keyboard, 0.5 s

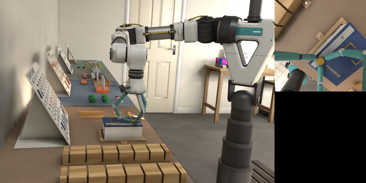R 4 371 1125, 0 100 0, -40 0 92, 25, tips 0 -19 167, 16 10 167, -16 9 168. Base. Camera 1222, 1 19 98, 100 -6 0

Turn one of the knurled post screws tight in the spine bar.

> q56 x1
